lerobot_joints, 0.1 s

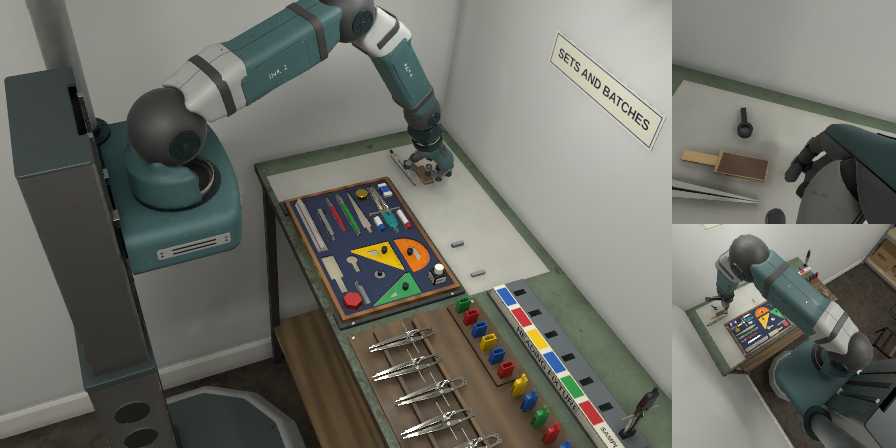R joints -16 69 79 12 46, 640 205 870, -25 38 -89, 86 -35 -38, 19, tips 17 23 106, 17 71 108, 6 44 74. Torso joints 808. Base. Camera -33 -840 1893, 29 66 -70, 93 -38 3
{"j1.pos": -16.2, "j2.pos": 68.9, "j3.pos": 79.4, "j4.pos": 12.3, "j5.pos": 45.7, "grip.pos": 20, "thumb_x.pos": 16.6, "thumb_y.pos": 22.7, "thumb_z.pos": 106.3, "index_x.pos": 16.7, "index_y.pos": 70.5, "index_z.pos": 108.1, "middle_x.pos": 6.5, "middle_y.pos": 43.6, "middle_z.pos": 73.8, "t1.pos": 807.5, "forward.pos": 0.0, "left.pos": 0.0, "turn_left.pos": 0.0}

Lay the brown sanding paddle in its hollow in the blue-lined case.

{"j1.pos": -17.7, "j2.pos": 71.2, "j3.pos": 77.0, "j4.pos": 4.5, "j5.pos": 32.2, "grip.pos": 20, "thumb_x.pos": 16.5, "thumb_y.pos": 22.8, "thumb_z.pos": 106.2, "index_x.pos": 16.6, "index_y.pos": 70.1, "index_z.pos": 108.0, "middle_x.pos": 6.5, "middle_y.pos": 43.5, "middle_z.pos": 73.1, "t1.pos": 807.5, "forward.pos": -0.1, "left.pos": 0.0, "turn_left.pos": 0.0}
